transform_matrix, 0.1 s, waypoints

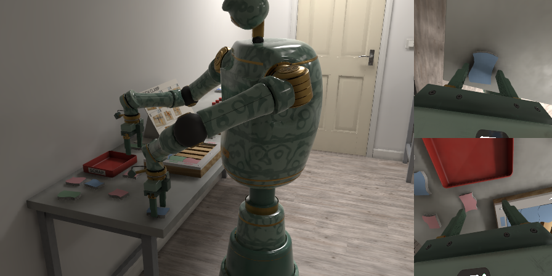R 417 -391 107, 0 -1 -100, -64 -77 1, 82. L 396 -1 20, 0 0 -100, -58 -81 0, 61. Base. Camera 608 1215 708, -29 -90 -33, -95 31 -1
right matrix: 0.771 -0.637 0.001 0.417 -0.637 -0.771 -0.011 -0.391 0.008 0.008 -1.000 0.107; gripper: 0.082
left matrix: 0.812 -0.584 -0.004 0.396 -0.584 -0.812 0.003 -0.001 -0.005 0.000 -1.000 0.020; gripper: 0.061
base: 0.000 0.000 0.000

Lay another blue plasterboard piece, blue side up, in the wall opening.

right matrix: 0.771 -0.637 0.003 0.416 -0.637 -0.771 -0.009 -0.390 0.008 0.005 -1.000 0.107; gripper: 0.091
left matrix: 0.819 -0.573 0.001 0.395 -0.573 -0.819 0.005 -0.001 -0.002 -0.004 -1.000 0.020; gripper: 0.021
base: 0.000 0.001 0.000
